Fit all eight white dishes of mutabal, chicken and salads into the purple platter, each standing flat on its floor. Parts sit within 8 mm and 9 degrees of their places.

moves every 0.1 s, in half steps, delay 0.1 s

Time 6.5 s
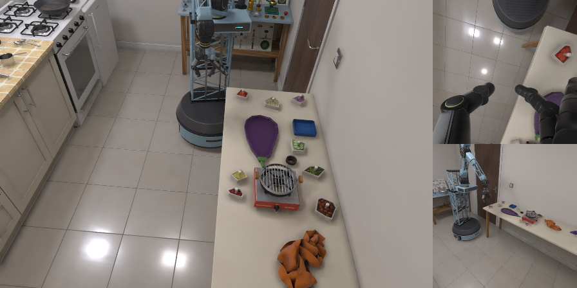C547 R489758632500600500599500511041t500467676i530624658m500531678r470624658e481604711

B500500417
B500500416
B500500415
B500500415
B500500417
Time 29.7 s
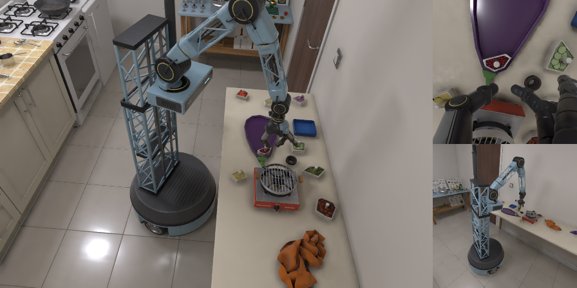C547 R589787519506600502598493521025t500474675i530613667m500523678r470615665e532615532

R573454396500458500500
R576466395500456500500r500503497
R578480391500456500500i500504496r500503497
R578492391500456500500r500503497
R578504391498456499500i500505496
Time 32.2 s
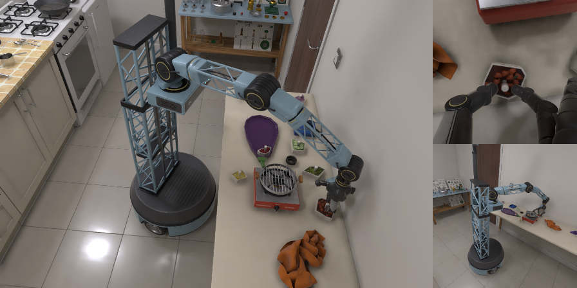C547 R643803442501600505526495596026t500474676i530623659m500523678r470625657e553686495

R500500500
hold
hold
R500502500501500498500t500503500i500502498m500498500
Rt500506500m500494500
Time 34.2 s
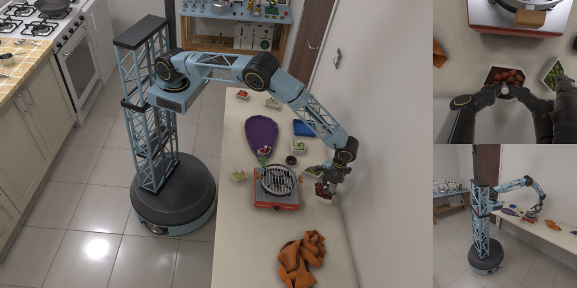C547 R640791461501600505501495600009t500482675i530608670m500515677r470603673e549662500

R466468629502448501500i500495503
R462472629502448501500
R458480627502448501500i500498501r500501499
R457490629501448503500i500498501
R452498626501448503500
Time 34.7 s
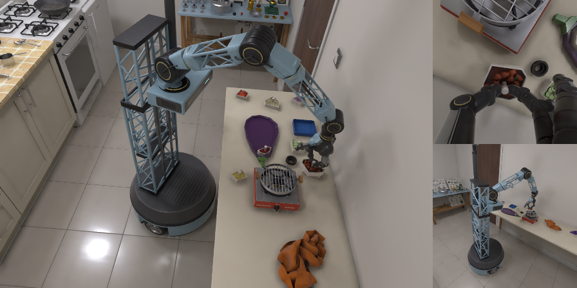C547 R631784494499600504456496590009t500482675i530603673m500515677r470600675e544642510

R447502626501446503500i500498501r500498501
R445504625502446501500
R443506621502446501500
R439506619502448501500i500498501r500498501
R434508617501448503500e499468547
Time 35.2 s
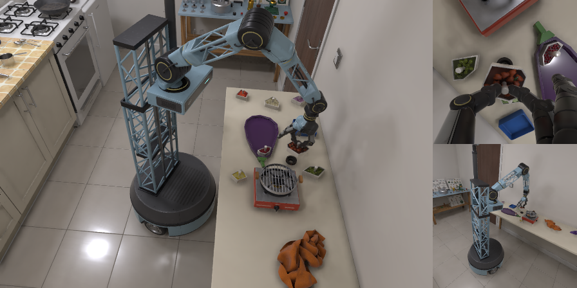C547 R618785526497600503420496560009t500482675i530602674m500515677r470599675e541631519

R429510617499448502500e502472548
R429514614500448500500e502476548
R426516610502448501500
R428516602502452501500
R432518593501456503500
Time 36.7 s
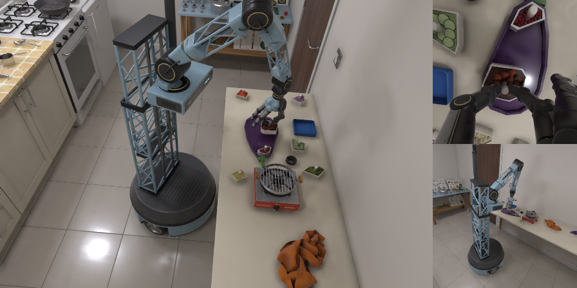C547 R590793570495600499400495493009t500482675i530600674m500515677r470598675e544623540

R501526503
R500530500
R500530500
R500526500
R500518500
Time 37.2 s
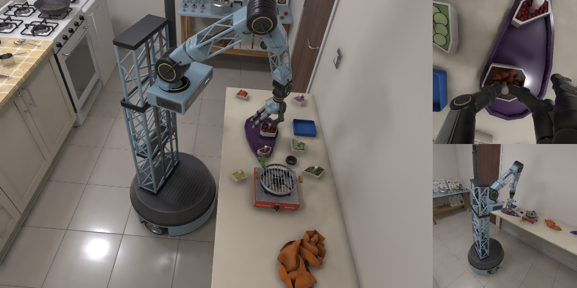C547 R590800572493600499400493493009t500482675i530600674m500515677r470598675e549629541

R500508500
hold
hold
Rt500515494i500499500m500477490r500499500
Rt500505498m500492497
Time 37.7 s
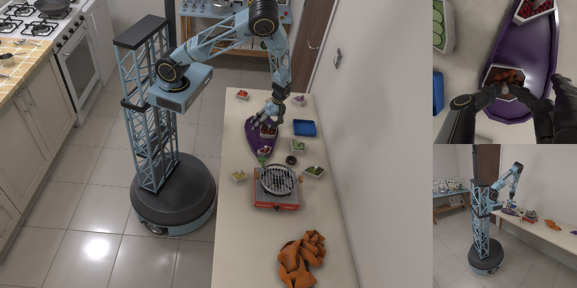C547 R590802572493600499400493493009t500483675i530600674m500515677r470598675e551630542

R498494499t500499500i500501500m500501500r500501500
R500490500i500501500r500501500
R500480500t500499500
R503472504m500500499
R515466519500502500500t500497500m500502500
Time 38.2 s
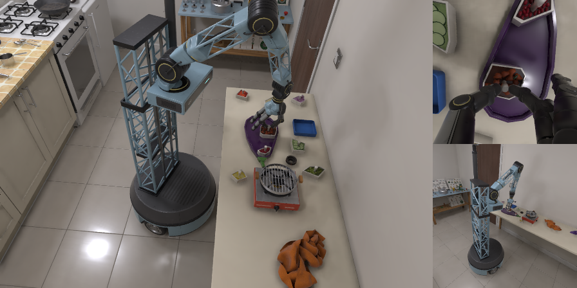C547 R590800572493600499400493493013t500481675i530600674m500517677r470599675e550629542

R529464540500504500500t500495500i500508495m500506500r500508495
R551476567500506500500t500494501i500513492m500506501r500514491
R569488589500510500500i500514491m500505501r500515490e532522552
R581498602500510500500i500513491r500516489
R582500607500510500500t500498500i500510492r500513490
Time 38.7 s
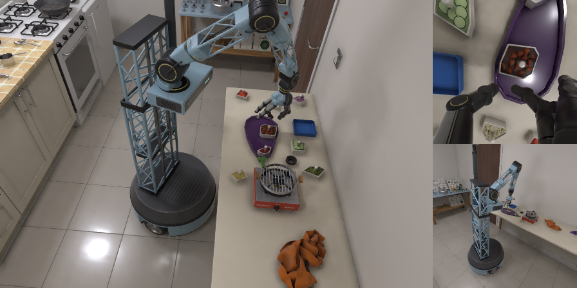C547 R602794586493600499400493499024t500476676i530613667m500523678r470612667e551629547

R581500606500510500500i500508493m500501500r500510492
R582500604501512498500i500505495r500506495
R583502605499510497500
R582502607499510497500i500506494
R582502607502510496500
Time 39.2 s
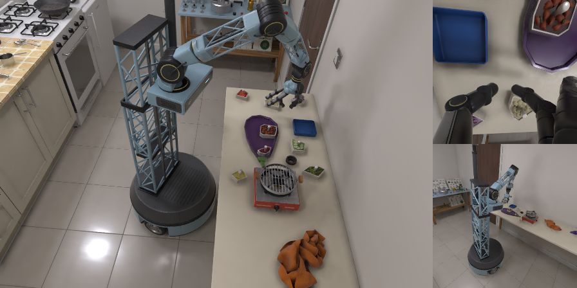C547 R623794613492600499401493508026t500474676i530618663m500524678r470625657e562641563

R583500605502512496500
R582500604500512496500
R580502603499510497500
R574508596501508498500
R565512580502508496500
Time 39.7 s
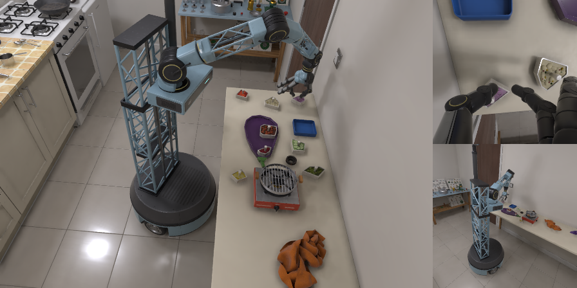C547 R644794640493600500402493517026t500474676i530619662m500524678r470625657e571658581

R544514554
R523514530500504496500
R509510509
R502504501
hold
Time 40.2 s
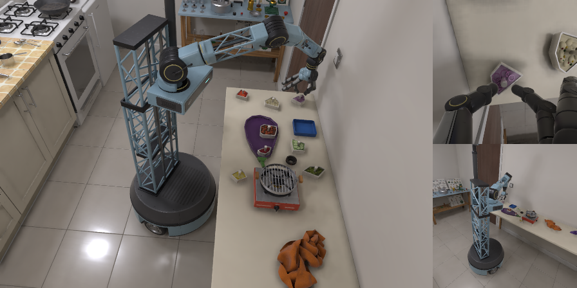C547 R652798650494600500402494521026t500474676i530619662m500524678r470625657e575670592

hold
hold
hold
R501514498
R502528496
R502534496
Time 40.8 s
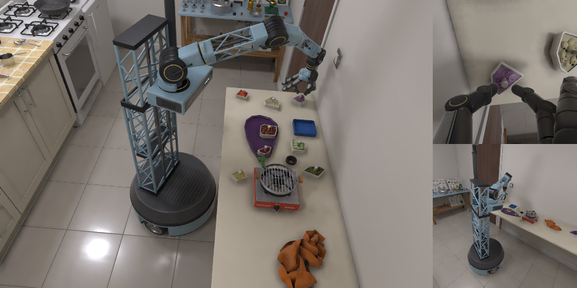C547 R652799650495600501402495521026t500474676i530619662m500524678r470625657e575670592

R501524498
R498512499
R500504500
hold
hold
hold
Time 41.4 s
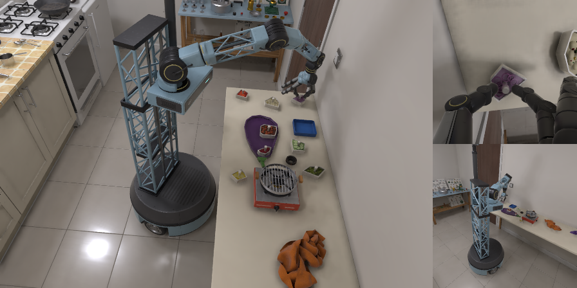C547 R652804650495600501402495521026t500474676i530619662m500524678r470625657e576674592

R500500500503500499500t500503500m500497500
R498502499t500506500m500493500
R498502499t500510500m500490500
Rt500505499i500505496m500493498r500499501
R500502500t500500501i500506495m500501500r500500499
R500502500t500502500m500496499r500499500
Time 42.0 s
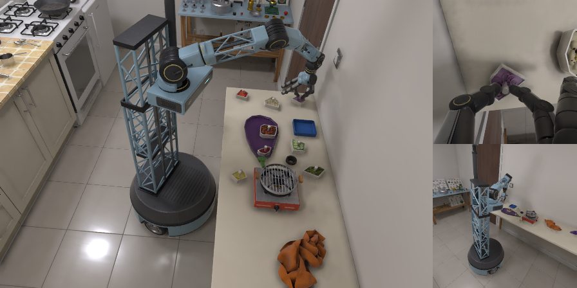C547 R652804650495600502402495521013t500481676i530619662m500517678r470625657e576673591

R500504500t500510496i500501499m500484494r500497503
R500500500t500518492i500495504m500472487r500494505
R500490500t500521490i500491507m500468484r500492506
R499474497t500520491i500492506r500491507
R491456487500508500500i500492506r500493505
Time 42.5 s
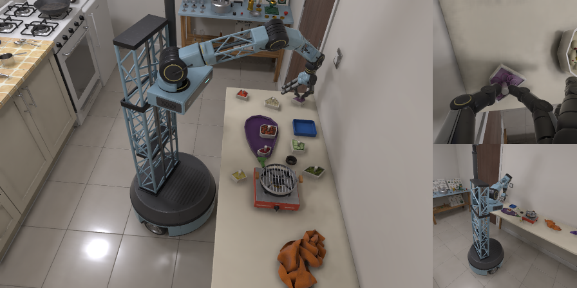C547 R652804650495600502402495521009t500482675i530619662m500515677r470617664e576674591

R481446470500520500500i500492505m500470485r500497502
R465450442500540500500i500492505r500499501
R449462416500558500500i500492505
R434474397501570503500i500492505
R428480389501576503500i500492505r500501499e456406453
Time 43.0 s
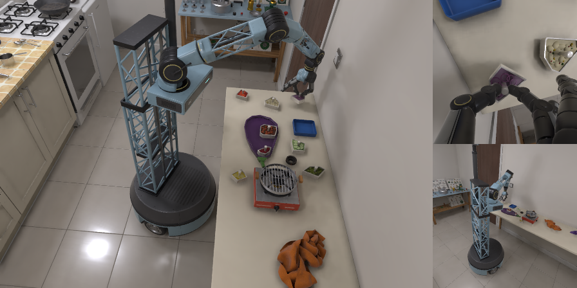C547 R646794640496600503411496545009t500482675i530607670m500515677r470607671e571657584

R427484387501578503500i500492504e453410460
R429484388499578502500
R428482385501578503500
R427482387501578503500i500497501
R427482389499578502500
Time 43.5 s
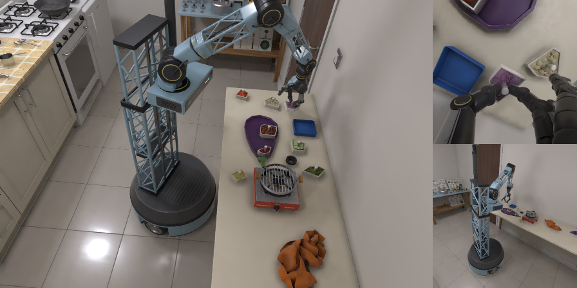C547 R628790612499600506460494591009t500482675i530597675m500515677r470603673e559634573

R427484391499578502500
R428484389499578502500
R429486388501578503500
R428488389501578503500
R427492391499578502500e461464485
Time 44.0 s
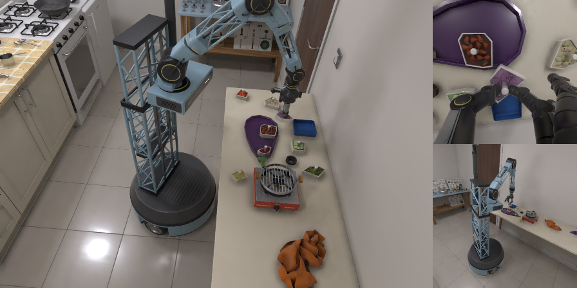C547 R610786583503600506528493596009t500482675i530595676m500515677r470603673e546619566

R427496391499576502500e464470486
R430502395499574502500
R438518406501566503500
R450532423499554502500
R467538450499536502500
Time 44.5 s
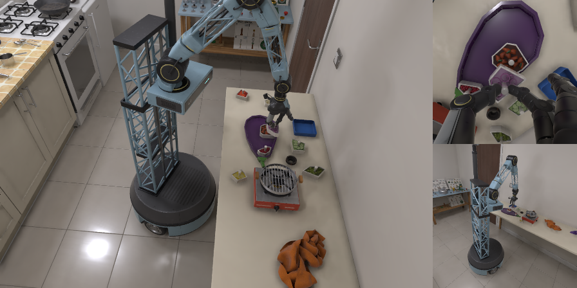C547 R592786557505600504581493558009t500482675i530595676m500515677r470603674e538613559

R483532476499520502500
R495520493
hold
hold
hold
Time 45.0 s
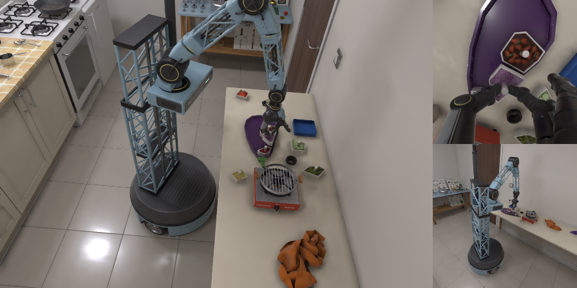C547 R587793550505600503590494542009t500482675i530595676m500515677r470603674e541616556

hold
R500502500499502502500
R501506503499504502500
R503518504
R502526501500502500500
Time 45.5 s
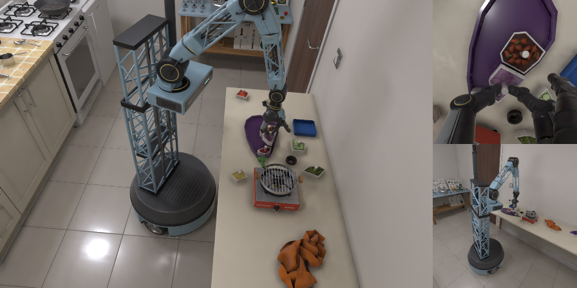C547 R588794550504600503591495541009t500482675i530595676m500515677r470603674e542617557

R498532499
R498530499
R498526499
R500518500
R500510500
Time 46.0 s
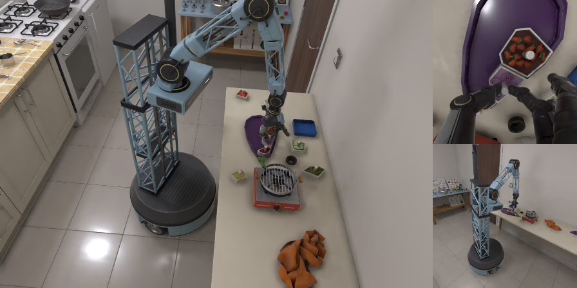C547 R588802550504600503591495540009t500482675i530595676m500515677r470603674e547622556

hold
R500500500
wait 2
Rt500510496m500484493r500503498
R500498500t500500499m500499500r500501500
R500494500t500499500m500501500
R500492500
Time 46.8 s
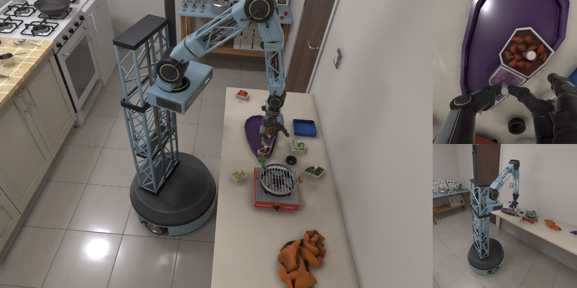C547 R588802550504600503591495540010t500482675i530595676m500515677r470602674e548623555

R500484500t500500499
R503474499t500499500i500502499m500501500
R520466497t500495500i500505497m500505500r500503499
R544464493t500493500i500516492m500507500r500512492
R576474487t500495500i500517490r500512492
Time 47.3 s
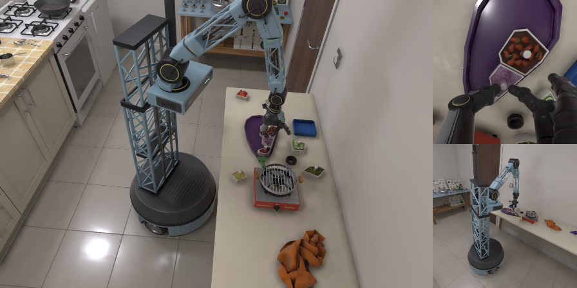C547 R589797550504600503591495540015t500479675i530596675m500518678r470604673e545620556

R602488485t500497501i500520487r500508494
R617498481500498500500i500515489m500502501r500510492
R622502481i500511492r500509492
R613506481i500506495r500510492e543550504
R596512484i500503497r500508493
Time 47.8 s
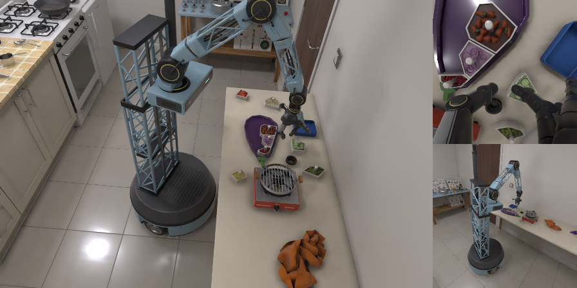C547 R614794546504600503591495541027t500474676i530622660m500524678r470617663e551626557

R564516490r500505496
R534514495499498497500r500504496
R512508499
R502504501
hold
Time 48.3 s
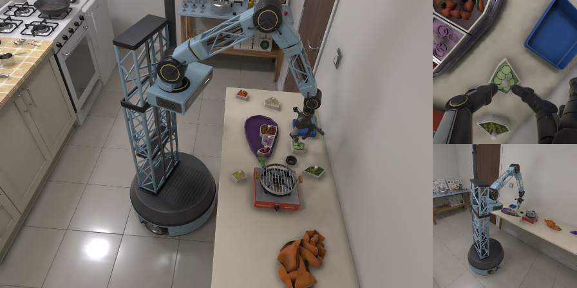C547 R629797544504600503591495542027t500474676i530624657m500524678r470624657e558635557

hold
hold
R500514500
R501526498
R501532498
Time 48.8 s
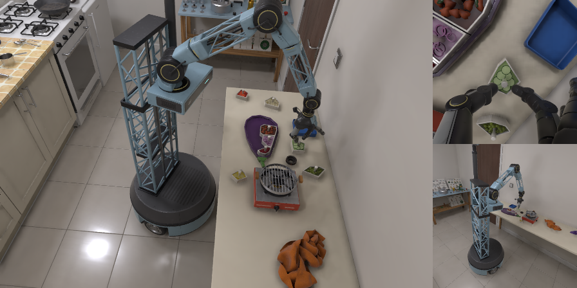C547 R629798543505600503591495542027t500474676i530625657m500524678r470625657e558635557

R501524498498500499500
R498514499
hold
hold
hold
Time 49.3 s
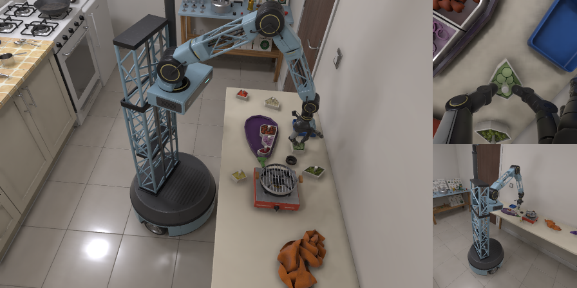C547 R629803543505600502591495542027t500474676i530625657m500524678r470625657e561639557

hold
R499502502t500502500m500497500
Rt500506500m500494500
R499502502
R502502501t500506500m500494500
R500504500t500506500m500494500
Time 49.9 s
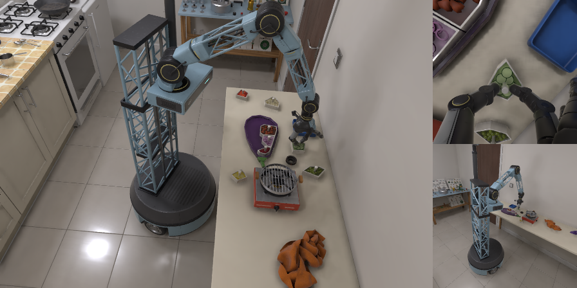C547 R629804543505600502591495542017t500478676i530625657m500519678r470625657e561639557

R500504500t500503499m500496499
Rt500509496i500496504m500486494r500496504
Rt500515493i500493506m500476488r500493506
R500490500t500516493i500493506m500475488r500493506
R497474501t500516493i500492506m500475488r500492506
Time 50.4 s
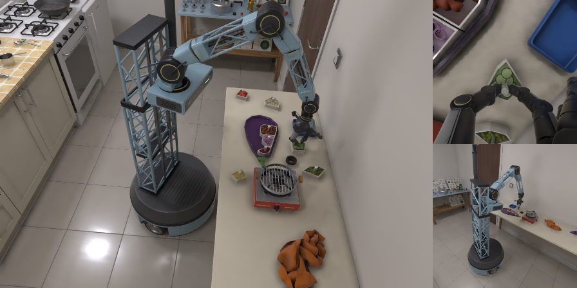C547 R629804543505600502591495542010t500482675i530619662m500515678r470619662e561639557

R486450506501500498500t500517493i500492506m500473487r500492506
R468434515t500518492i500492506m500472486r500492506
R438432529502498501500i500492505r500492505
R410440544501496503500i500492505r500492505
R391452555499494502500t500517493i500492505m500473487r500492505
